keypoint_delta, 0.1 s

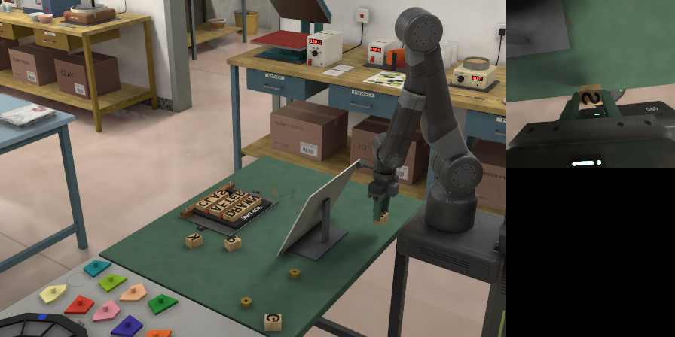R 376 941 1611, 0 100 0, 62 1 78, 41. Base. Camera 1024, -1 43 90, 100 2 0

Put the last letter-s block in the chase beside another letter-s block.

R526500552505501513495500492 B500500500
